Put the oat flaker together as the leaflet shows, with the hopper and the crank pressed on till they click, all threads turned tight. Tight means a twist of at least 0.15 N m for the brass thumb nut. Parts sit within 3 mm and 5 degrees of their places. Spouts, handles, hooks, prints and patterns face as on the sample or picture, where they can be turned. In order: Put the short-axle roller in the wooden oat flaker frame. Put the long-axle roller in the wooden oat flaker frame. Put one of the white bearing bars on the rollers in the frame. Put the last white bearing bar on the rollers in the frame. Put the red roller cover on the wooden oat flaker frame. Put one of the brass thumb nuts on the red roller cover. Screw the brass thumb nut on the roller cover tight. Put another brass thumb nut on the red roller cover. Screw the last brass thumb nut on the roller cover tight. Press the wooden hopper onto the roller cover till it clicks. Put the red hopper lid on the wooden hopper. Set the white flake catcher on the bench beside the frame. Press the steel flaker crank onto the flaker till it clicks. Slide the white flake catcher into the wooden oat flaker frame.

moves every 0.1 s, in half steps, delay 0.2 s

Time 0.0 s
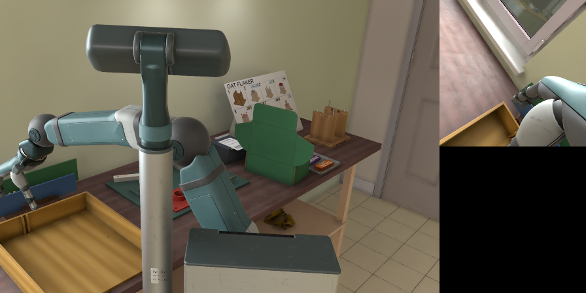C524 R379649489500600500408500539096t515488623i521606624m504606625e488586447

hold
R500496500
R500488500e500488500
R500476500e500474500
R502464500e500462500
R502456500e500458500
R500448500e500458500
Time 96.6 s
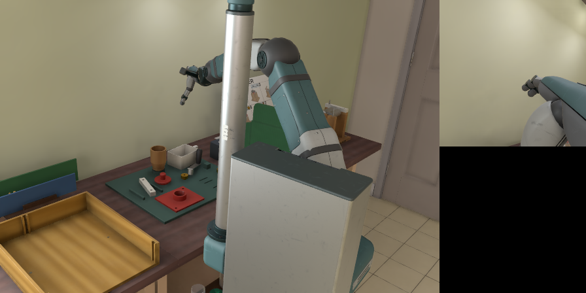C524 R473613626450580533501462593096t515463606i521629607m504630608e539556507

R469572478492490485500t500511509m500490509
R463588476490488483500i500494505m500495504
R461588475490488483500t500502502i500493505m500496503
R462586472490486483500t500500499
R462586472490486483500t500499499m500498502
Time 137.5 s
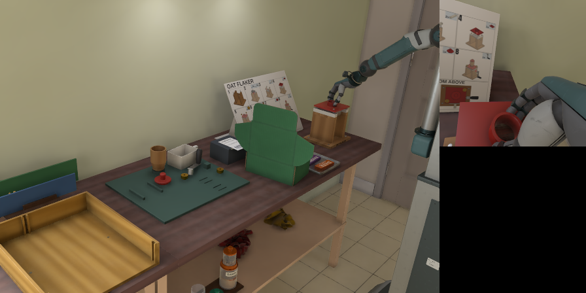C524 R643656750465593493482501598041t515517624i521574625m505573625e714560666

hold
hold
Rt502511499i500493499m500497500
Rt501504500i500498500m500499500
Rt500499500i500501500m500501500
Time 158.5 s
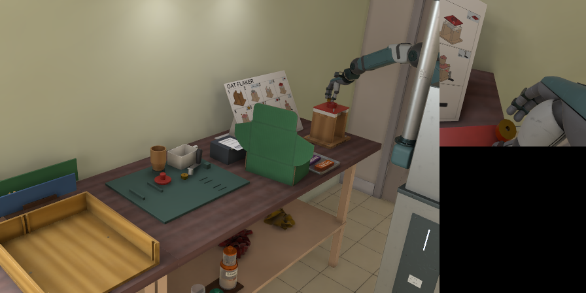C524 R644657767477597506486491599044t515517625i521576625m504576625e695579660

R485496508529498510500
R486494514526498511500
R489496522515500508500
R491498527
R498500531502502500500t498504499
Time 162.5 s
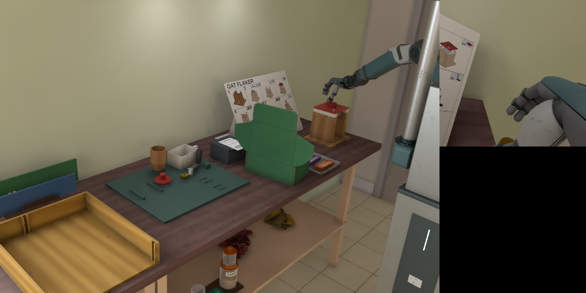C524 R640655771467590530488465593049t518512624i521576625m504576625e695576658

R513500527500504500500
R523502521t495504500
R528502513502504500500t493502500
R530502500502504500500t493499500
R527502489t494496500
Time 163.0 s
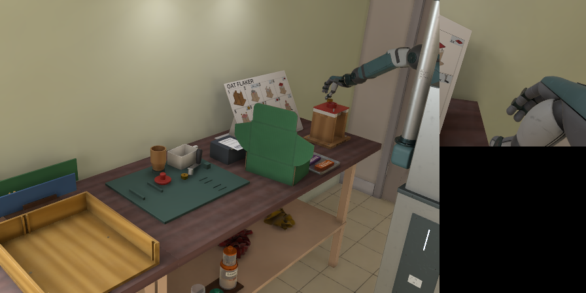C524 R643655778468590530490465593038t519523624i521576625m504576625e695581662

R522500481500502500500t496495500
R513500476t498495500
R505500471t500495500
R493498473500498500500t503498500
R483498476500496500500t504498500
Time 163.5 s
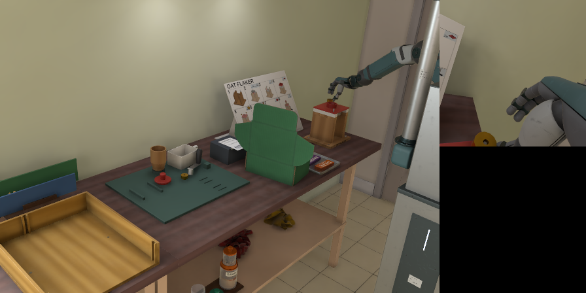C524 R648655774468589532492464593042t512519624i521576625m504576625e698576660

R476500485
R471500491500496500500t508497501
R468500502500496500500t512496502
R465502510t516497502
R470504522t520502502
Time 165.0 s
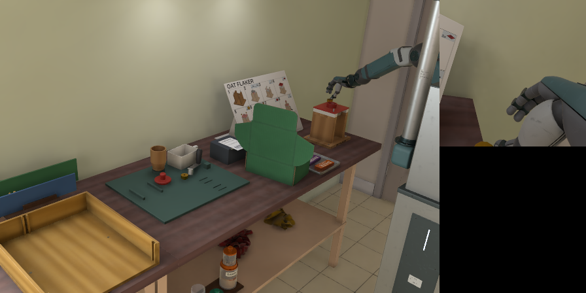C524 R647655777468590531492465593041t512520624i521576625m504576625e697579661

R495498472t504500500
R485500476500496500500t505501500
R479500480500496500500
R483500490t506500500
R490500497t509499501
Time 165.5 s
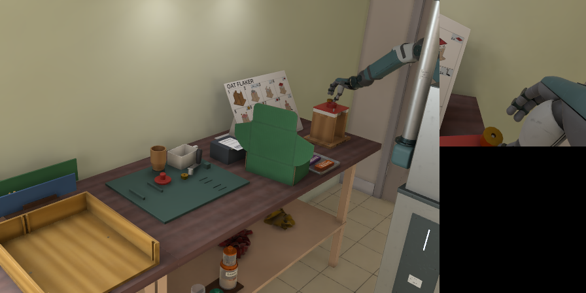C524 R647655770468589531491464593043t510518624i521576625m504576625e698573658

Rt511499501
R494500499t513499501
Rt515499501
R492500501500500500500t516499501
R482500502500498500500t517499501
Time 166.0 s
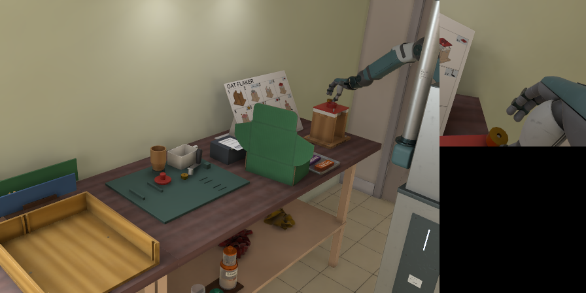C524 R646655769468589531489464593043t508518623i521576625m504576625e697573658

R477500509t512503500
R480502517t504503500
R485500522500500502500t494502500
R493498527t491501500
R503500528500502500500t492500500
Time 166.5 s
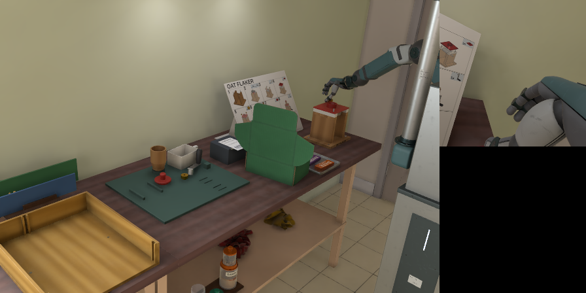C524 R640655772467589530488465593043t524518625i521576625m504576625e695577659

R513500527t494501500
R523502521500504500500t492501499
R530504514500504500500t489501499
R531506502t489499499
R527504489502502500500t491496500
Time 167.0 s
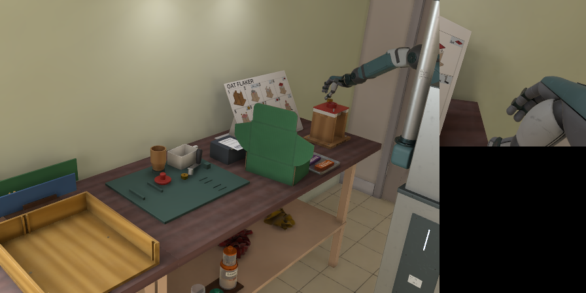C524 R643654778467589531491465593040t520521624i521576625m504576625e695581662

R520502479t495495500
R513498474500500500500t498496501
R507500473t503499501
R495500472500498500500t505500500
R485500476500496500500t505501500
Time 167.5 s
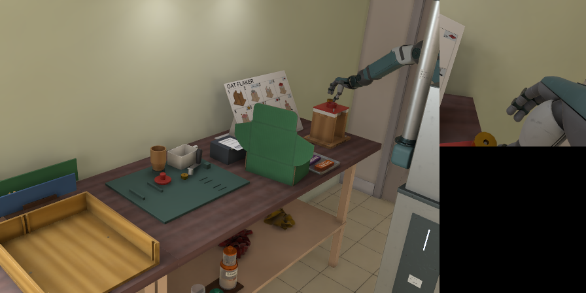C524 R649655773468589531492464593044t510517624i521576625m504576625e698575659

R478498483500496500500
R472498487500496500500t507498501
R476498489500496500500t509500501
R482500488496498499500t512501501
R501500492489500495500t509503500
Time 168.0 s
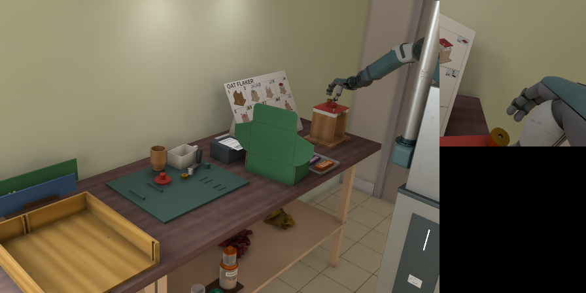C524 R644655768467589531489464593046t512515624i521576625m504576625e696573657

R513502494485500492500t501501500
R508502497490492483500t497501500
R498502498497484476500t496500500
R496502500501480474500
R498502498501480474500
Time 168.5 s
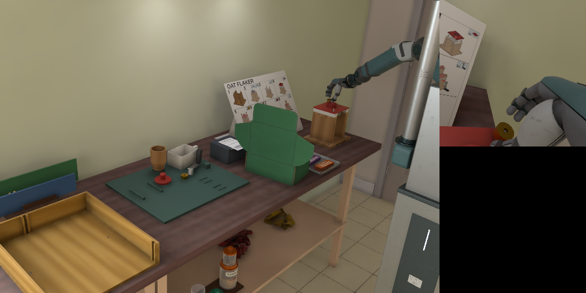C524 R644656767475594522481473594043t517518624i521576625m504576625e696573657

R496502499501480476500
R496502499501478476500
R496504499501478476500
R496502499501478476500
R496502499501478476500
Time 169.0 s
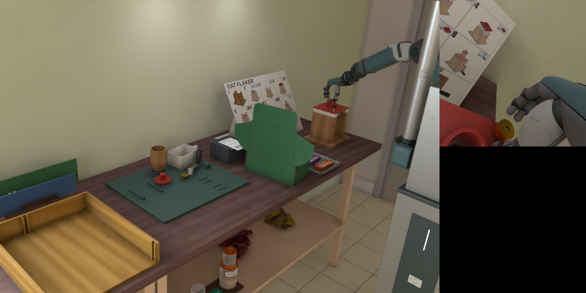C524 R644657766497598520455481587043t516518624i521576625m504576625e694576658

R498504498501478476500
R498504498501478478500
R496504499502478480500
R498502498500484484500
R498502498499490492500
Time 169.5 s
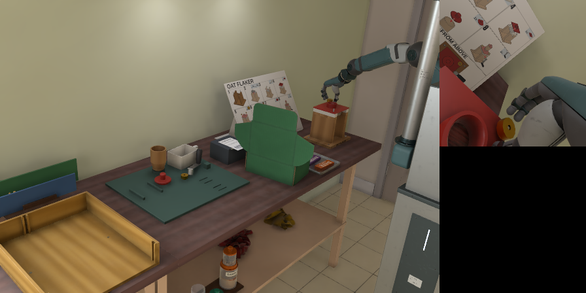C524 R644658766512597522436491577043t516518624i521576625m504576625e693578659

R500500500500496496500
R500500500
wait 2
Rt500508500i500492500m500492500
Rt500512500i500488500m500489500
Rt500512500i500488500m500489500
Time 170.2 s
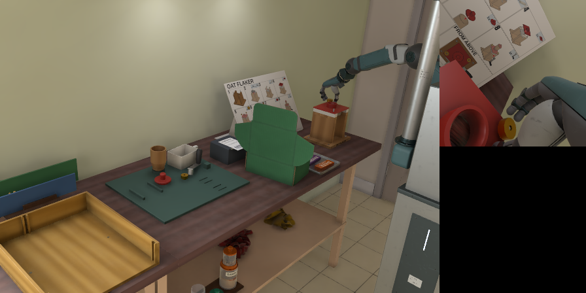C524 R644658766517596522431495572044t515517624i521576625m504576625e692580660

Rt500511500i500488500m500488500
Rt500501499i500498499m500501500
Rt501516495i500490496m501497498
Rt503530488i499482492m501493496
Rt504536484i499477490m501489495
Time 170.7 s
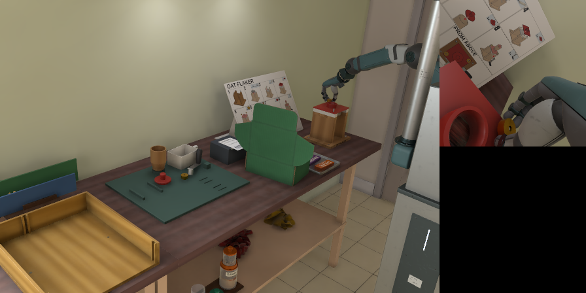C524 R644658766517596523431495572023t515526625i521565626m504564626e692580660

R500498500500504502500
R500498502495512509500t503535484i499475490m500487495
R502498504490522515500
R502498504488526518500t503532487i498478492m500489496
R503498506488526518500t505535484i496478491m501487495
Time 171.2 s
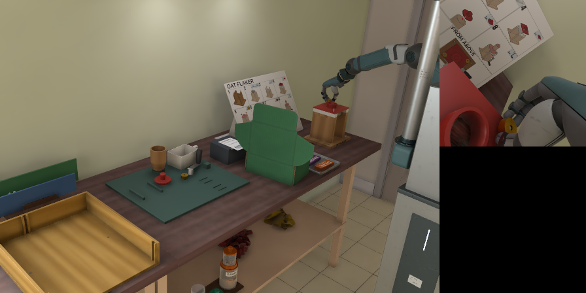C524 R644658766514597519436494577019t515530624i523563625m504565625e693580660

R505498505488526518500
R505498505490526517500t507536484
R504498503492526519500t508536484
R506498503494526521500
R506498503494526521500t511536484
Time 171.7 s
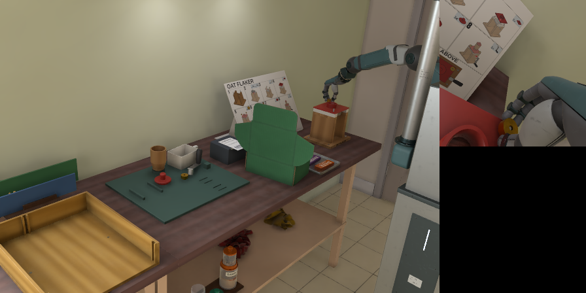C524 R644658766500600506457494590019t511529624i523562625m505565625e693581661

R506496503494526521500
R508496503495526523500t513536483
R508496503497526523500
R508496503495526523500
R506496503494524521500t514536483i497478490
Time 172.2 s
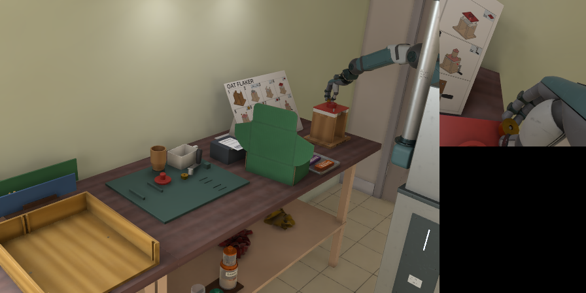C524 R644658766484599503478493597018t510530624i523562625m505565625e694579660

R506496503496518517500
R504496501499512510500
R502496502501506506500t514536483i494477489
hold
Rt515536483
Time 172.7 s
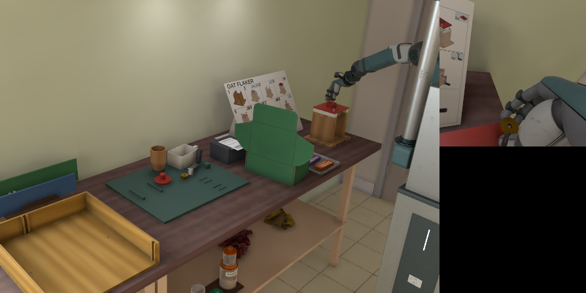C524 R644658766470595504497495600018t511530623i526561625m505565624e695578660

hold
Rt511525491i496483493m500492497
Rt502506499i499496499m500498500
Rt500499500i501501500m500501500
Rt500497500i501503500m500503500
Rt501494500i501507500m500507500
Rt503491500i499511500m500510501
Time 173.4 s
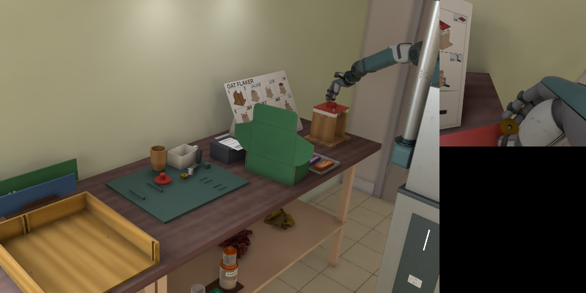C524 R644658767470595504497495600021t511528624i524563626m504565625e696578660

Rt503493500i498508500m500505501
Rt503497500i497504500
hold
Rt501501500
Ri499499500
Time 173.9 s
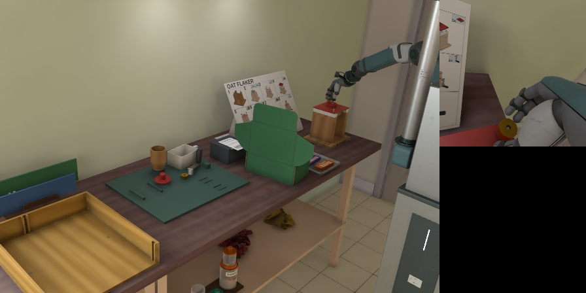C524 R644658767469595505498494600039t515519624i522574626m504573625e696577660

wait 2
R500498500501490490500
R498498500504478481500
R496500500506474479500
R496500499506474479500
R496502497505474477500
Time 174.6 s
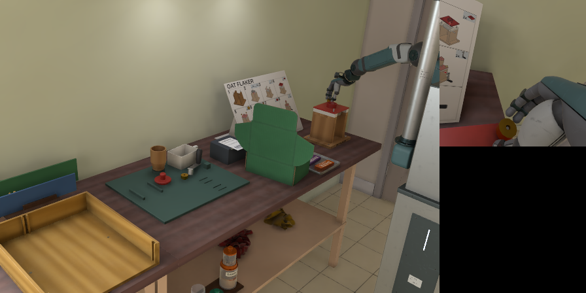C524 R644658767479598504485493599038t515520624i521573626m504573625e695579660

R496500499506474479500
R496500499506474479500
R496500499506472479500
R498500496507472479500
R498500498510474481500
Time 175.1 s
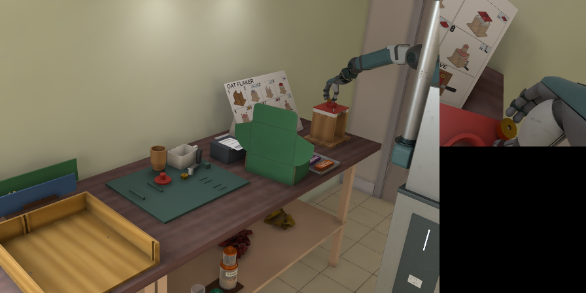C524 R644658767499600506459494591038t515520624i521573626m504573625e693581661

R498500496512474482500
R498500496512474482500t500505500i500493500m500494500
R498500496512474482500t500511500i500487500m500488500
R498500496512476482500t500511501i500487500m500488500
R498500498507486489500t500510500i500496499m500489499
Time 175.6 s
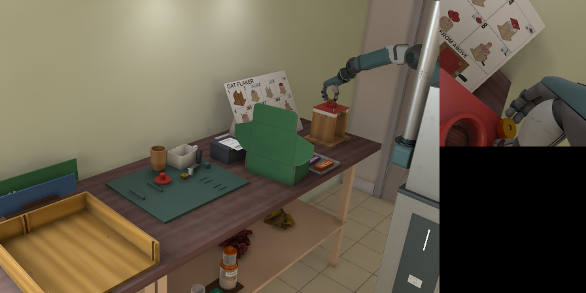C524 R644658766512598517439494579032t515522624i521569626m504570626e693581660

R500500498502498498500t500505499i500493498m500498499
R502500500495510507500t501520493i499484494m500494496
R502500502490520515500t503531486i499476490m500490494
R502498502488526518500t504534484i498474489m501488494
R504498503488526518500t505536484i498473489m501486495
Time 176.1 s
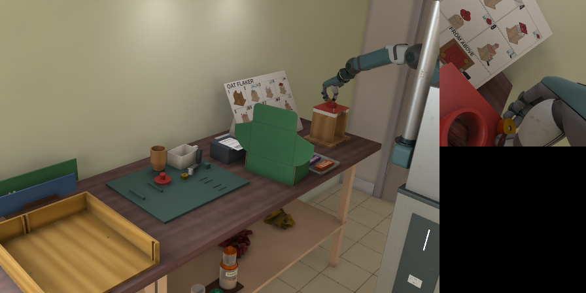C524 R644658766514597519435494576020t515528625i522564626m504563625e692580660

R504498503488526518500t506536484
R508496503488528520500t509537484i502473489
R510498503490528519500t511538483m501486494
R510498503492528519500
R508498503493528521500
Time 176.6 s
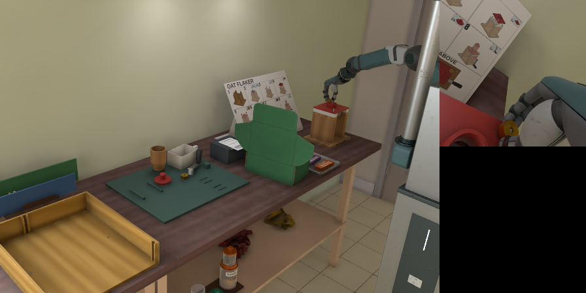C524 R643658766500600506457494590019t509528624i521561626m504563625e693582661

R508498503492526519500t514538483i497477489
R508498501496520515500
R508498501497514510500
Rt516537483i493479490m500484494
Rt516537483i491478489
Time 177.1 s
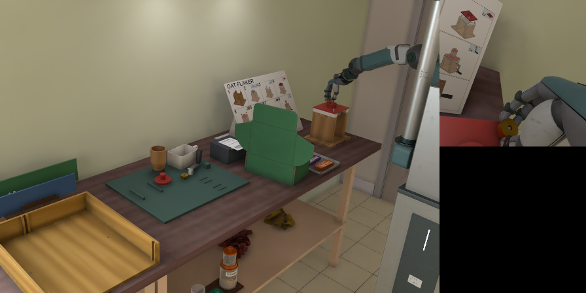C524 R644658767485599502478494597016t508530623i528558625m505563625e694581661

hold
Rt517537483i497474488m501485493
Rt512529490i495479491m500489496
R500498500t503510498i497493498m500497499
Rt499499500i501501500m500501500
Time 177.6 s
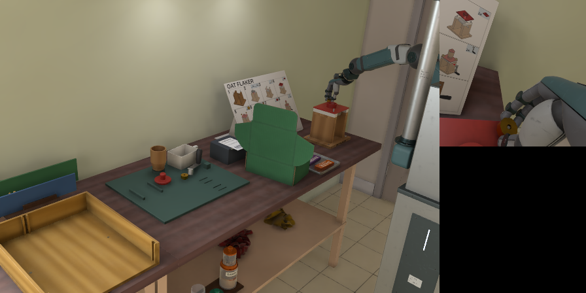C524 R644658767484599502479495598018t511529624i524561626m504563625e694580661

Rt499497499i499503500m501504500
Rt500496499i500505499m501506500
Rt503491500i500513499m501512500
Rt504493501i497513499m500508500
Rt504497501i497507500m500504500
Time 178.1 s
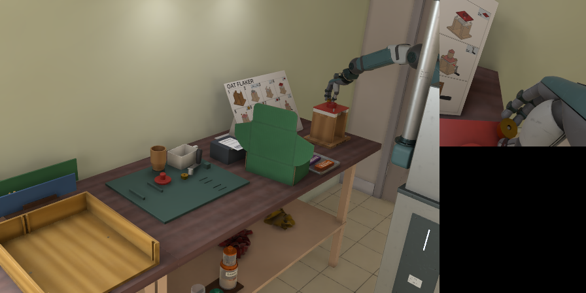C524 R644658767484599502479495598027t510525623i525565626m504568626e694580661

Ri497500500
Rm500499499
Rm500499500
hold
hold
R498500498503488492500
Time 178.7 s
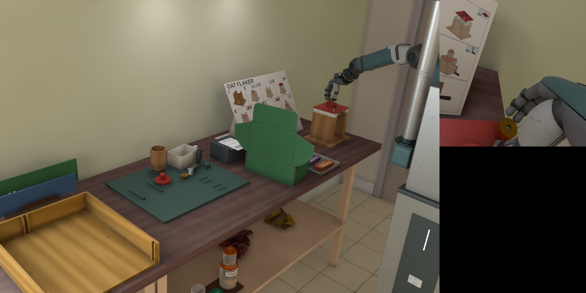C524 R644658767484599502479495598038t515520624i522573625m504573625e694580661

R498500498506478483500
R498500498507472479500
R496500499507472479500
R496500499509472479500
R498500496510472481500
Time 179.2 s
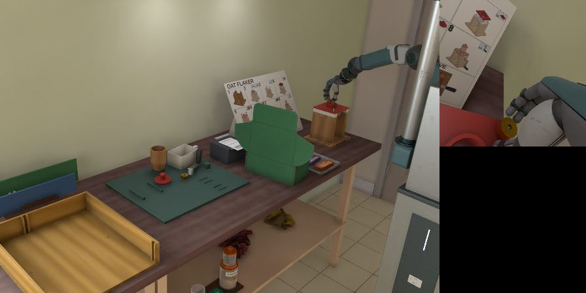C524 R644658767496600505463494593038t515520624i522573625m504573626e694581661

R498500496512472480500
R498500496514472480500t501506500i500495500m500493500
R498500496514472480500t501512500i500488500m500487500
R498500496512476482500t500512500m500487500
R500500496507486489500t500511500i500488500m500494499
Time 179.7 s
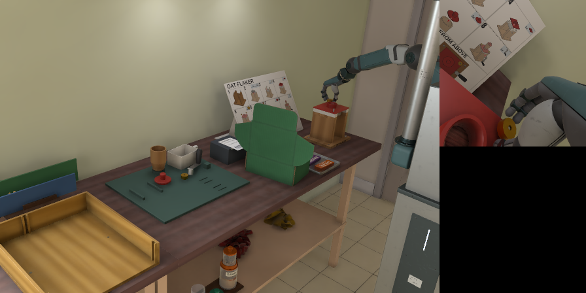C524 R644658766512598517439494579032t515523624i522571625m504570626e693581660

R500500498502496498500t500506498i499496499
R500500500495510507500t501520493i499487495m500492496
R502500502490520515500t503533485i498478490m501487494
R502498504488526518500t504537483i498476489m501485493
R502498504488526518500t504537483i498475489m501484493
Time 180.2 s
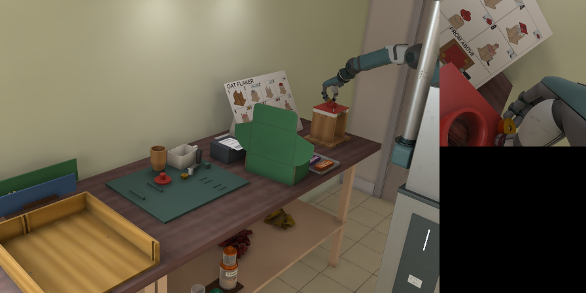C524 R644658766514597519435494576020t515528624i522564626m504564626e692580660

R504498503488526518500
R506496503488528520500t508538483
R510496503490528519500m501485494
R510498503493528521500
R510498503494528521500
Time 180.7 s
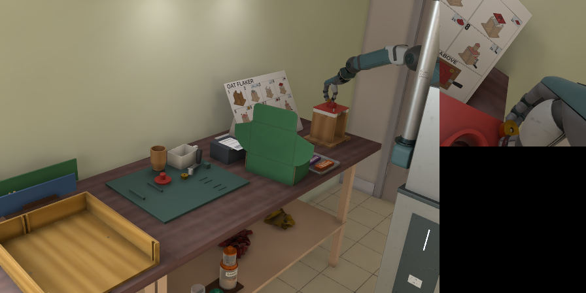C524 R643658766500600506457495590020t509528624i517562625m504564626e693582661

R512498503494526519500t514539483i503477491
R512498503494522515500
R510498503495514511500t517539482i499480491m500484493
R504498501499508506500
hold
